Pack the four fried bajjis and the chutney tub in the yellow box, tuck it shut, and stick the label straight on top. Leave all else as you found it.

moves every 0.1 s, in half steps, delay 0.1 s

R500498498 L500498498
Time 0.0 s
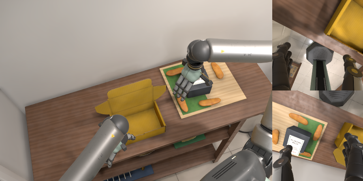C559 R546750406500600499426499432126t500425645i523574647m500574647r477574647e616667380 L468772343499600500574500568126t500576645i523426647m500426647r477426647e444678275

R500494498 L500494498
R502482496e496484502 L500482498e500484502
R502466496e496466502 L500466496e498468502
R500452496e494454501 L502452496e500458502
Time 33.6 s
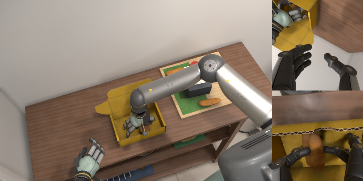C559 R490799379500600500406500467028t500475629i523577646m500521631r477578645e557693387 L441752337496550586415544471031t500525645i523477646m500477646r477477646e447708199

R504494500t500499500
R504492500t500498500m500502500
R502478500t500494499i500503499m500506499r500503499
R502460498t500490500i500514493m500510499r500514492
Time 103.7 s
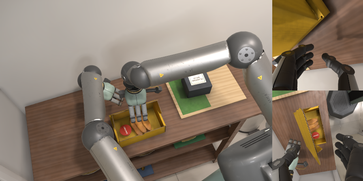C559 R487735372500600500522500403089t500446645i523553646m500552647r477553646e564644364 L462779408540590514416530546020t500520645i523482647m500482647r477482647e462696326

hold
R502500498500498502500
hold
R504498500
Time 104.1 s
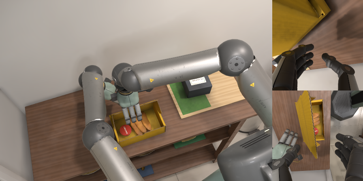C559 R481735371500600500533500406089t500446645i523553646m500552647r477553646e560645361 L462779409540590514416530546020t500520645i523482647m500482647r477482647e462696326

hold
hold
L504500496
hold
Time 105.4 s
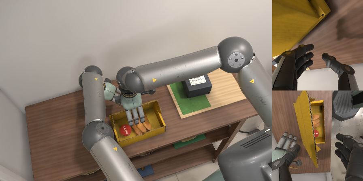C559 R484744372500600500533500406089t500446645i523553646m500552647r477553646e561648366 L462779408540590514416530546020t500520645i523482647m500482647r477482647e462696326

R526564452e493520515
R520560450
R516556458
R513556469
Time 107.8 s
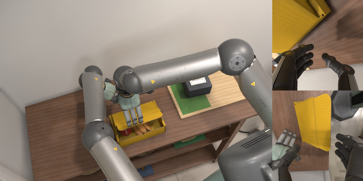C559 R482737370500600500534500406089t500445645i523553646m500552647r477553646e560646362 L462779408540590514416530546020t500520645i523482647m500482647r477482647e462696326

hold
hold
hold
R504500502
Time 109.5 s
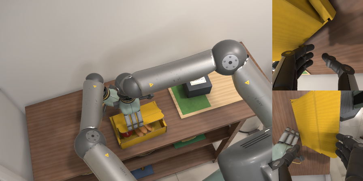C559 R482748370500600500534500406091t500445645i523554646m500554647r477554646e557651366 L466786404540590514416530545020t500520645i523483646m500482647r477482647e455699321

R505538491m500497500r500497501 Li500498501
R504544496504500502500i500496501r500495501 Li500497501
R502548502506500501500m500494500r500493501
R499548512510502503500i500492501m500491501r500490502 Li500495502
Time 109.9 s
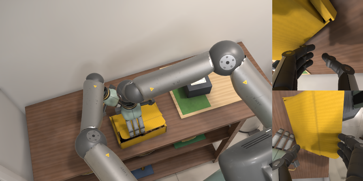C559 R483756367500600499535499406096t500445645i523559646m500559646r477559646e556654367 L466786405540590515416530545020t500520645i523485646m500482647r477482647e456699322

R498548518514502505500i500489501m500488501r500488502 Li500492502
R496542522517502507500i500486502m500485502r500484503 Li500488503
R494534527517502507500i500483502m500482502r500481503e487528509 Li500485504
R498520520512502503500i500484501m500482501r500481502e491522507 Li500483504
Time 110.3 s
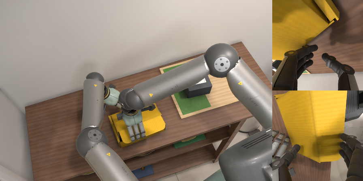C559 R483765368498600504535505406097t500446645i523560646m500561646r477561646e554658369 L466786405540590515416530545020t500520645i523491644m500482647r477482647e456699322

Rr500487500e494512501 Li500485503
L507502491500500502500i500486503
Ri500496500m500495500r500492500
R502500504i500498500m500497500r500494500 Li500487502
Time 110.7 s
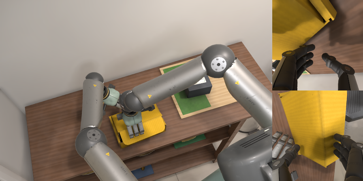C559 R482767370497600508534509407085t500445645i523548647m500548646r477549647e553661370 L466786405540591514416530545020t500520645i523484646m500482647r477482647e456699322

Ri500499501m500498501r500495501 Li500488502
R502496502i500500501m500499501r500496501
R504478498i500501501m500500501r500497501
R505458493i500501500r500497500 Li500489501
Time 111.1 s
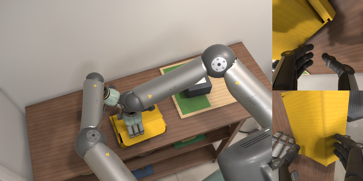C559 R482767369497600509534509407086t500445645i523549647m500549647r477550647e553660370 L466786405540591514416530545020t500520645i523481647m500482647r477482647e456699322

R507438491498498500500i500501500m500501500
R507426491494496499500i500502500m500503500r500501500 Li500496500
R507416493492496497500i500503499m500504499r500505499 Li500500499
R508418495490496495500r500506499 Li500502500
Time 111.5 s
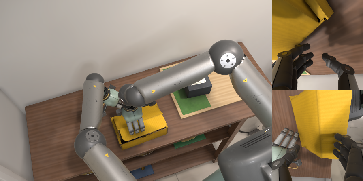C559 R483753368497600506536506407087t500445645i523550647m500550647r477548647e557654368 L466787404540591514416530545020t500520645i523473648m500482647r477482647e455699321

R506434495491498495500 Li500504500
R506456497494498497500i500501500m500501500 Li500505500
R504480498m500501500 Li500506499
Li500506499
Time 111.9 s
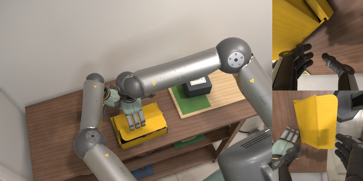C559 R484741367500600500538500407089t500446645i523553647m500552647r477553646e560649365 L466787404540591514416530545020t500520645i523477648m500482647r477482647e455699321

hold
hold
R507518489 L509498487500498500500
R512538479500502500500e497512512 L514498477500496500500
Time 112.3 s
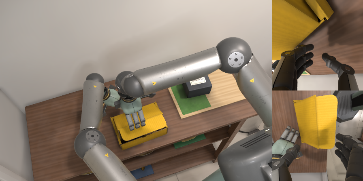C559 R484741367500600500538500407089t500446645i523553647m500553647r477553646e560648365 L467787404540591514416530545020t500520645i523482647m500482647r477482647e455699321

R516550472 L508500481500496500500
R514550473500502502500
R509542487498502502500
R504530504 L504498500i500499500
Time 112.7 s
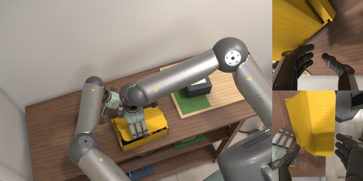C559 R486752362500600500536500407089t500446645i523553647m500553647r477553646e559652368 L468787401540591515415530543020t500520645i523483647m500482647r477482647e451699317

R501526508
R500526504
R502528500502500500500
R502530500504500502500
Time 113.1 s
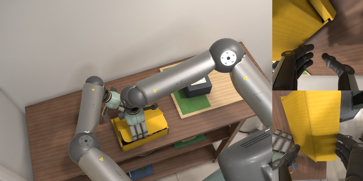C559 R486758363500600499536500407089t500446645i523553647m500553646r477554646e558655371 L468787401539591515415530543020t500520645i523482647m500482647r477482647e451699317

R500534504508500503500
R501536508512502505500
R497536512517502507500r500498501
R495534514517500507500i500498500r500497501
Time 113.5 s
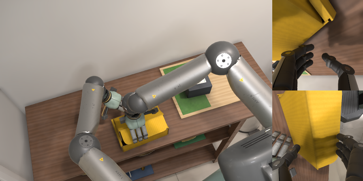C559 R485765364498600506536507407091t500446645i523555646m500555646r477555646e556659371 L468787401539591515415530543020t500520645i523482647m500482647r477482647e451699317

R495530516517500507500m500497501r500496501
R496524518515500507500i500497500
R499514512510500505500i500497500m500496501r500496501
Ri500497500
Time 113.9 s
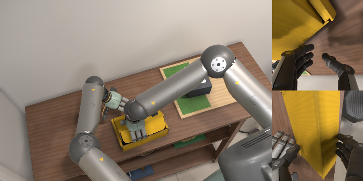C559 R484771368493598516535518408091t500446645i523554646m500554647r477554647e553661370 L468787402540591515415530543020t500520645i523483646m500482647r477482647e451699318

Rr500496500
Rm500497500 Li500498500
R502500502
R499508510500498500500i500498501
R498516518e495528516
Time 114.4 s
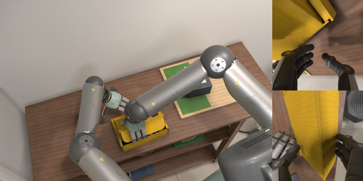C559 R484772368493598517535519408089t500445645i523553646m500553647r477553647e553661370 L468787402539591515415530543020t500520645i523483646m500482647r477482647e451699318

R499522516496498498500m500498500e496534520 Li500498501
R501524510492498497500
R504522500488498495500i500499500 Li500498501
R507518491485500493500
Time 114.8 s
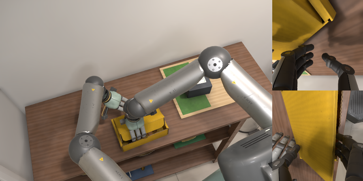C559 R483776370494599514537515408089t500445645i523552647m500552647r477552646e552666373 L468787402540591515415530543020t500520645i523482647m500482647r477482647e451699318

R509514485485500493500m500499500
R510510481486500495500
R511502483488500495500r500499501
R511490485490500495500t500506501i500500499
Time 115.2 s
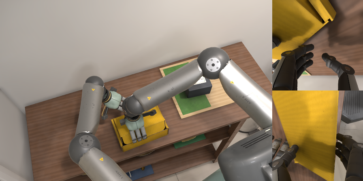C559 R484778368498600505537505407094t500440644i523552647m500552647r477552647e552669375 L468787401539591515415530543020t500520645i523482647m500482647r477482647e451699317

R514474481t500509501i500501500m500499500
R520458474t500510501m500499500r500498500 Li500501500
R536460457t500509501
R549470443t500503501m500501500
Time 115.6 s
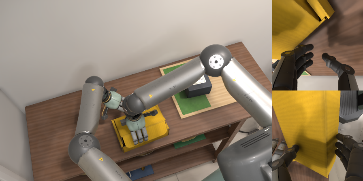C559 R486774364500600500537501407090t500445645i523553647m500552647r477553647e554666375 L468787401540591515415530543020t500520645i523481647m500482647r477482647e451699317

R546492450t500500501m500501500r500501500
R531514465t500499500
R516532480
R507540493e488522501
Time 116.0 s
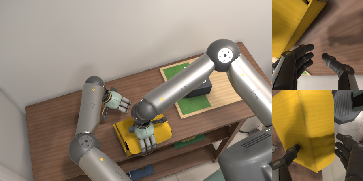C559 R495771354500600500537501407090t500445645i523553647m500553647r477552647e558664377 L468787401539591515415530543020t500520645i523482647m500482647r477482647e451699317

R504538500
R502530500
R502526500
R502524502
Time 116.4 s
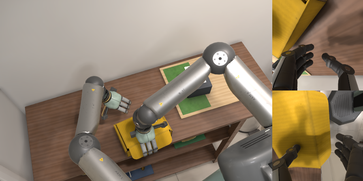C559 R495779353500600500537500407088t500446645i523553647m500553647r477552647e556668378 L468787401539591515415530543020t500520645i523482647m500482647r477482647e451699317

Rt500499500
R502508500
hold
hold
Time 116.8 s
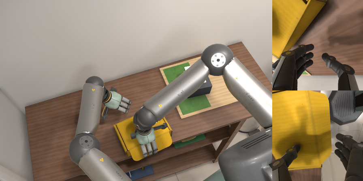C559 R495781353499600501537501407088t500446645i523553647m500553647r477552647e555669378 L468787401539591515415530543020t500520645i523482647m500482647r477482647e451699317

R497506512t500498501
R494506523
R492506527
R492506527
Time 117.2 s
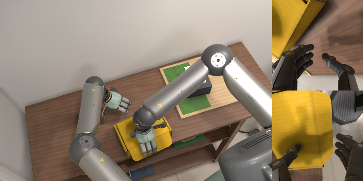C559 R495781355499600502537502407087t500447645i523553647m500553647r477552647e555669378 L468787401539591515415530543020t500520645i523482647m500482647r477482647e451699317

R494498521t500496500
R497486514
R499474508t500497500
R502464502
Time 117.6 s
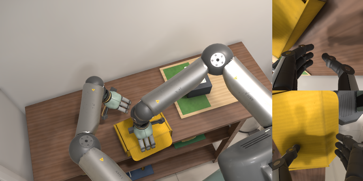C559 R493780359500600501537501407090t500445645i523553647m500553647r477552647e556669378 L468787402540591515415530543020t500520645i523482647m500482647r477482647e451699317

R502460500
R502454500t500501500
R502446500e513466491
R504440498
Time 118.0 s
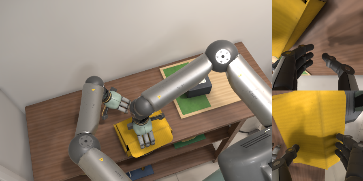C559 R493772360500600500537500407091t500444645i523553647m500553647r477553647e558665378 L468787401539591515415530543020t500520645i523482647m500482647r477482647e451699317

R504444498
R504456498
R502474500
hold
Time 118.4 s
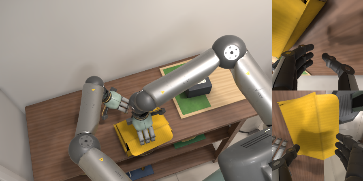C559 R493761360500600500537500407090t500444645i523553647m500553647r477553647e561657376 L468787401539591515415530543020t500520645i523482647m500482647r477482647e451699317

hold
hold
hold
Re499514510
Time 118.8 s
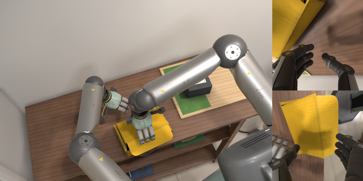C559 R493760360500600500537500407090t500444645i523553647m500553647r477553647e562657376 L468787402539591515415530543020t500520645i523482647m500482647r477482647e451699317

Re498526518
R504500498502498502500t500502500i500499500m500498500e498526518
R510500479513496507500t500505500i500495500m500495500r500496500e496500496
R518502454527496512500t500508500i500492500r500493500e490478473
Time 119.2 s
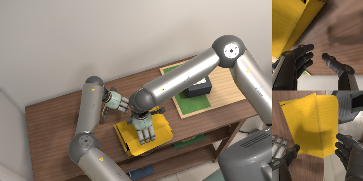C559 R493760359499600501538502407089t500445645i523553647m500552647r477552647e562660378 L468787402539591515415530543020t500520645i523482647m500482647r477482647e451699317

R522504434542494518500t500510500i500495500m500495500r500491500
R523510426548492522500t500502500i500495500m500495500r500496500
R521528440544492520500t500500499i500496500m500495500r500496500
R513544463533496515500t500500499i500496500e436522433
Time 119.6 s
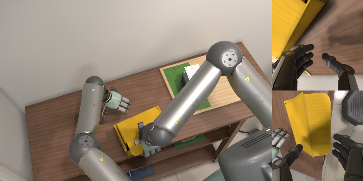C559 R497762346485594531540535415076t500452645i523546647m500546646r477545647e556655368 L468786401539591515415530543020t500520645i523482647m500482647r477482647e451699317

R505544488523498510500t500502500e448536462
R500532504513500507500t500504500e471536491
R497514514t500502500i500498500m500498500e491522507
R496502518t500501500i500499500m500499500
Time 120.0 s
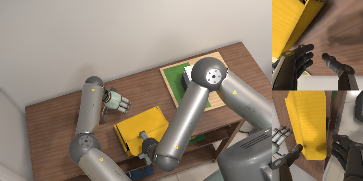C559 R497770345478587544538550422072t500453645i523543647m500543647r477543647e545660358 L468787401540591515415530543020t500520645i523482647m500482647r477482647e451699318

R494498521
R492500523500502500500t500502500
R490502527500504500500
R489502529500504500500
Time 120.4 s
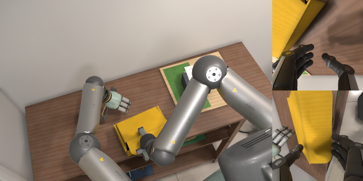C559 R495770349479587545537550422071t500454645i523543647m500543646r477543647e546661361 L468787401539591515415530543020t500520645i523482647m500482647r477482647e451699317

R489502531502504500500t500501500
R491504529500504500500
R491504529500504502500r500500499
R490502527500504502500
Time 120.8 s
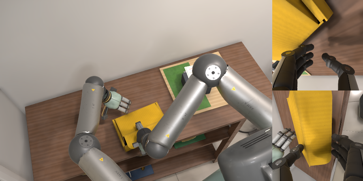C559 R492771356480587545535549420070t500455645i523543647m500543646r477543647e547663363 L468787401539591515415530543020t500520645i523482647m500482647r477482647e451699317

R495500516i500501500
Rr500499500
Rr500498500
Ri500499500 Li500499499
hold
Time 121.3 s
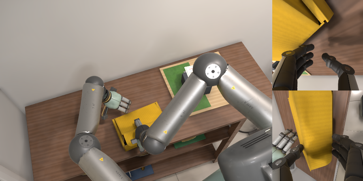C559 R491772359480587546534550420071t500455645i523544647m500544646r477544646e547663365 L468787402539591515415530543020t500520645i523483647m500482647r477482647e451699317

R507496485498500498500r500497500
R511490471496498498500 Li500498500
R511480471490496497500 Li500498501
R507468485485496493500r500500501
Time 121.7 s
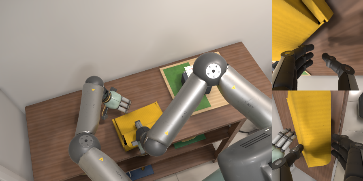C559 R492770355481588543535547419071t500454645i523543647m500543647r477542646e547663364 L468787401540591515415530543020t500520645i523482646m500482647r477482647e451699317

R497472510485498493500r500501500
R489482529488500495500r500501500
R491502529492500497500
R494518519494500497500
